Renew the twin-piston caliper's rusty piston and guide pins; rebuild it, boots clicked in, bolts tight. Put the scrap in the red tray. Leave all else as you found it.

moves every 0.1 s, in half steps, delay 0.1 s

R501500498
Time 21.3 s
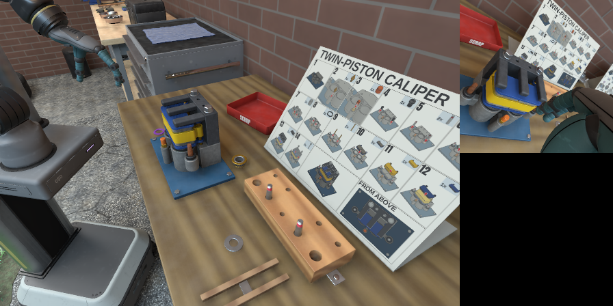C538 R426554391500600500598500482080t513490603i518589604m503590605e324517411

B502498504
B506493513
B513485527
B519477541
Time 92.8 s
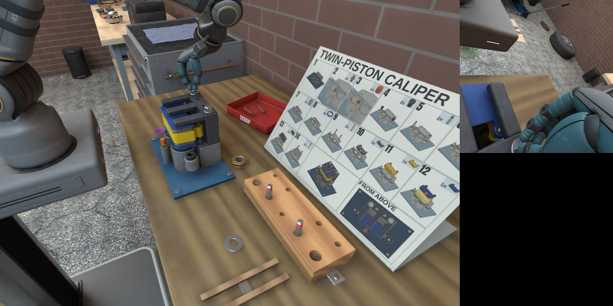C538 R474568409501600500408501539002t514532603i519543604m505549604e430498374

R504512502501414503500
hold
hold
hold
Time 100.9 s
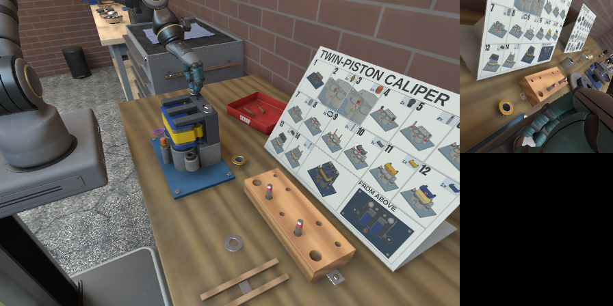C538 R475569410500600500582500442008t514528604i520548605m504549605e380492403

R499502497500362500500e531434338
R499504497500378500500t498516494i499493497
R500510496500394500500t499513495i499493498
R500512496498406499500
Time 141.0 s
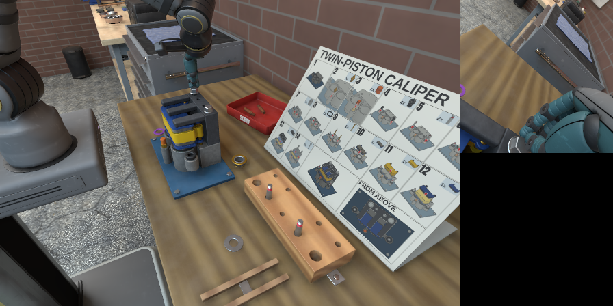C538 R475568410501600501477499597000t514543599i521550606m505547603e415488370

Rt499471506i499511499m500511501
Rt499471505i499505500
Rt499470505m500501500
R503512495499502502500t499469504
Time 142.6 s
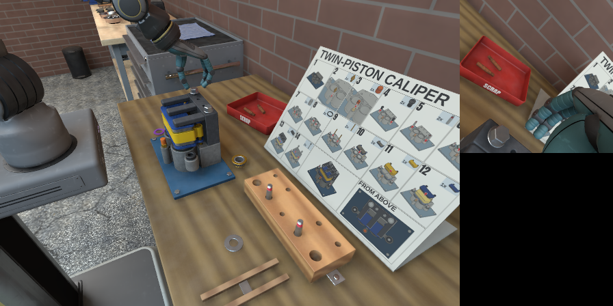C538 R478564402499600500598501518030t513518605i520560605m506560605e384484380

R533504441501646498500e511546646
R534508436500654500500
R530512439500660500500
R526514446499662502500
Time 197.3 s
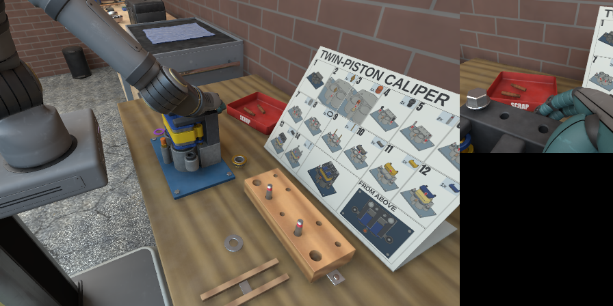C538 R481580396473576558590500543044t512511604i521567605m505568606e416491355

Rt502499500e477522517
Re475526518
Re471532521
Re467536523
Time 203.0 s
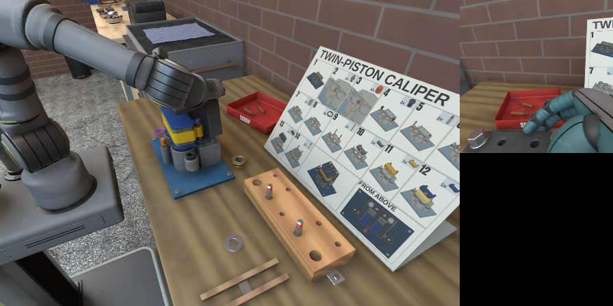C538 R482569396466561572591501542024t500520603i520554605m507559606e402518364

R501504494518502505500t517536486i498485495m498478490
R501504494517502507500
R501504494517500507500
R498502495515500506500
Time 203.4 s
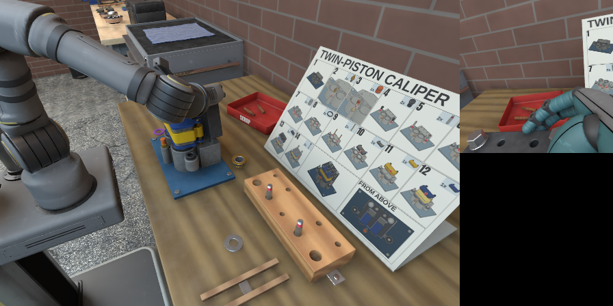C538 R482570395465553577591500542024t500520603i521554605m508559606e404519362

R500500496
hold
Rt518536486
hold
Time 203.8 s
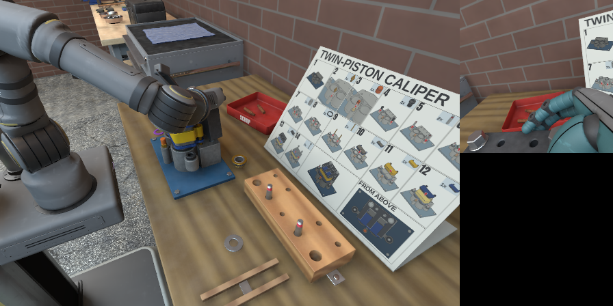C538 R482571395464550579591499542024t500520603i522553605m508559606e405519361

hold
R498496499501502503500t519536486m496477489
R499496497503504506500
R499498497503506511500
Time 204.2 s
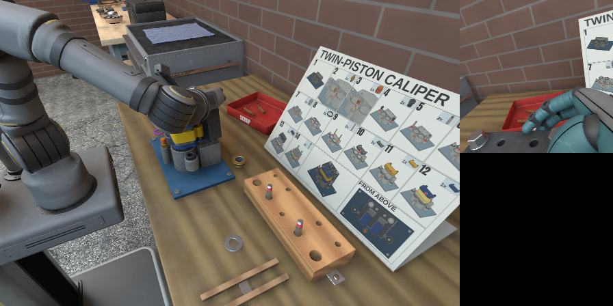C538 R482571395465549580591499541020t502521603i520548603m499560606e405519361

R499500497504508514500t517534486i498491496m506478490
R499500497504508514500i499498499m507475489
R499500497505508512500
Rt516533486i499500500m502473487
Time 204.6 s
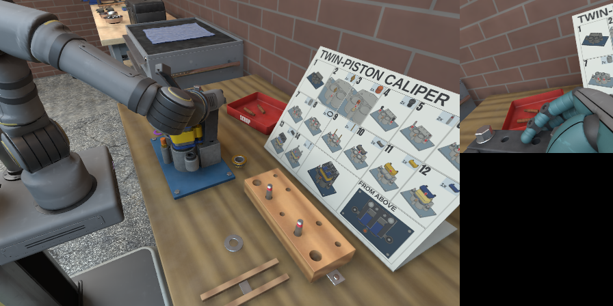C538 R482571395465546582593504538016t502523603i519542601m500562607e405519361

hold
R498500499502502505500
hold
hold
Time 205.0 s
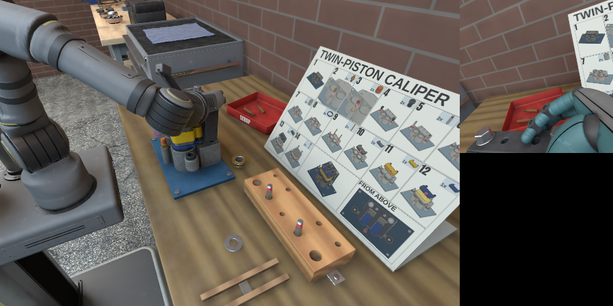C538 R482571395465544583593505536017t501523603i519542601m506562607e405519361

hold
R499500497504498497500
R497500496505496494500
R496500495507496490500
R495500493508496489500i500501501m498472486
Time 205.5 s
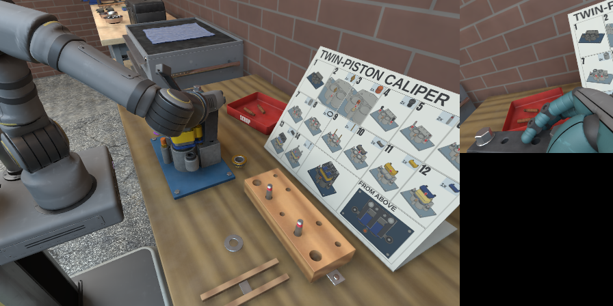C538 R482571395465544583593504537017t501523603i519542601m506562607e405519361

R495500493510496489500
R495500493510496489500
hold
R498502495506498497500
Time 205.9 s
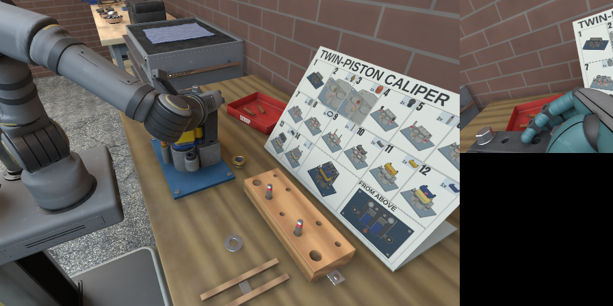C538 R481570394466543584592496539017t502523603i519543602m502562607e406519360

hold
R500502496
hold
hold
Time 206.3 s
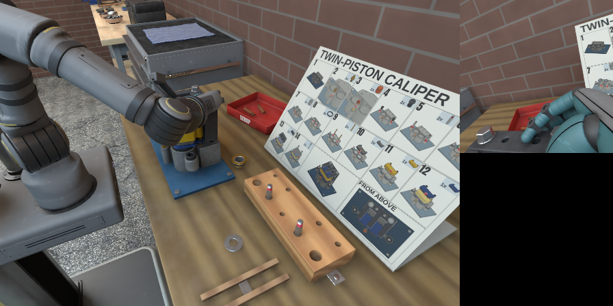C538 R481571394466543584591494540017t502523603i519543602m502562607e406520360

R498506499t508517496m502485495
Rt500499500m500499500
Ri500501500m500501500
Rt500498500i500502500m499501500
Rt501498500i500503501m499502500
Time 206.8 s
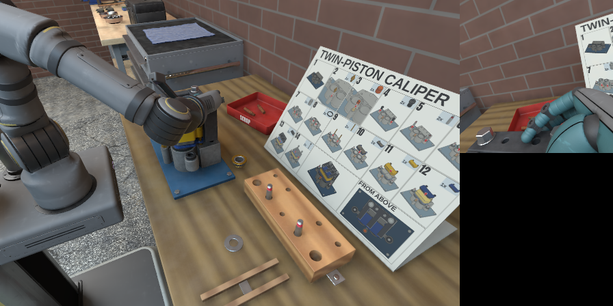C538 R481571394466543584592495540020t501521603i519544602m502564607e406519360

Rt501497500i500504501m499502500
Rt505490500i501516503m501507499
Rt510484500i502526502m502510498
Rt513483500i501529501m503507498
Rt516484500i500525499m503502499
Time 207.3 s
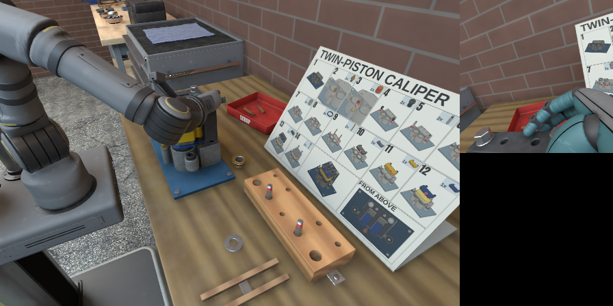C538 R481571394466543583592495540038t503516603i520561604m502572606e406519360

Rt517487501i500506501m502497500
Rt519487500i500496501m501496500
R498496499t517493500i500492502m501497500
Rt506500500
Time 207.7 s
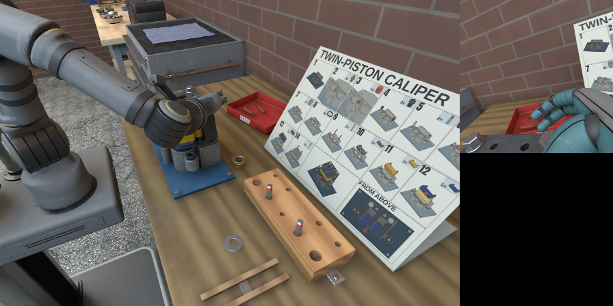C538 R481571394466542584592495540056t518502603i520572605m505570605e406520359

Rt498504501
Rt491507501i500499500
Rt491507501
hold
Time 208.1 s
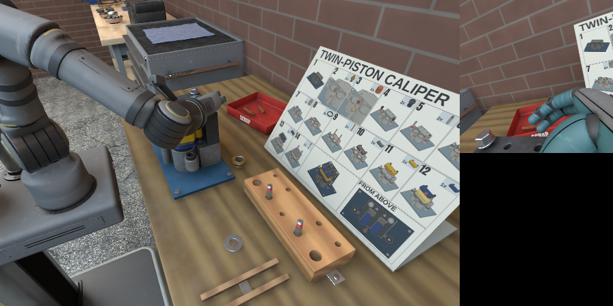C538 R481571394466541584592495540051t517506604i520569606m506569605e406520359

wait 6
R502500501
hold
hold
R502498501
hold
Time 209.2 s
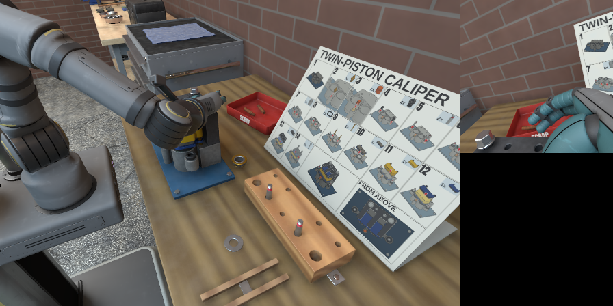C538 R481571394466541584592495540047t513510605i520569606m506569605e406520359

hold
R503498499
hold
hold
R502500501
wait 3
R504500497490500497500t500501500i500499500m500498500
R505500496479498493500t500507499i500497499m500496499
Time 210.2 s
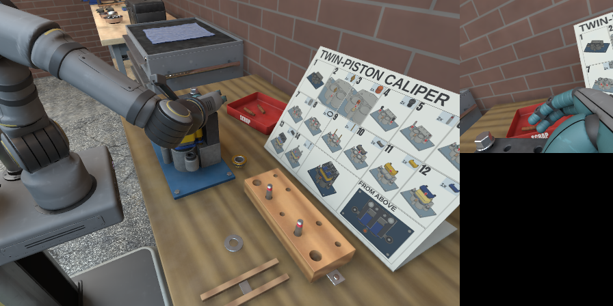C538 R481571394466542584592495540046t513510605i520569606m506569605e406520359

R508500493465498489500t500501500i500499500m500499500
R509502491457498487500
R512502490451498486500
R511504492451496486500
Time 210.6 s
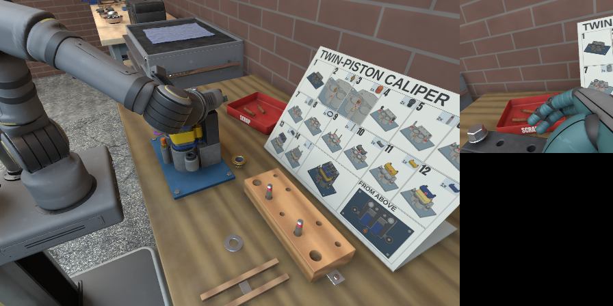C538 R482572392468559574591497542043t513512605i520568606m506568605e404519362

R508510497456496486500
R502518505465498489500
R496526516477498492500
R491534522
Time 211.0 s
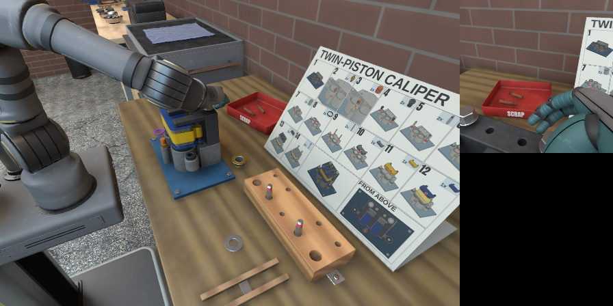C538 R483574392471575560590500543044t513511605i520568606m506568605e401518365

R489536526
R490534524498500499500
R492524519
hold
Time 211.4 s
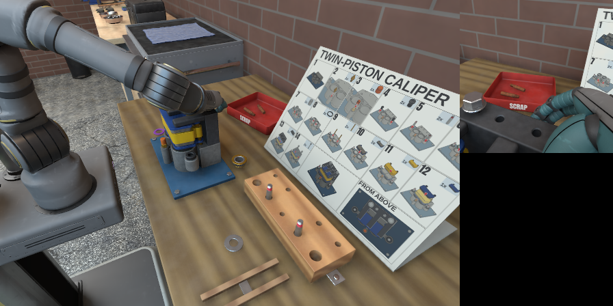C538 R481580396472577558590500544044t513511605i520568606m506568605e400518366

hold
R499502502
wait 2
Rt500502500i500497500m500497500
Rt500505500i500495500m500495500
